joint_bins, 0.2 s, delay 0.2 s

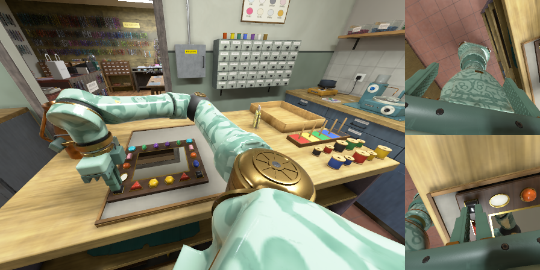R joints 101 52 -82 118 -124 123 -12, 406 -221 1117, 0 0 -100, 59 -81 0, 10. L joints 148 23 -92 87 -95 141 -162, 337 90 1392, 0 0 -100, 0 -100 0, 110. Torso joints 368. Base. Head -68 32. Camera 90 -83 1427, 33 -79 -52, -92 -38 0

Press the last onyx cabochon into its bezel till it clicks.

127 128 128 128 127 127 129 0 128 128 128 128 128 128 128 255 128 128 128 128 128 128
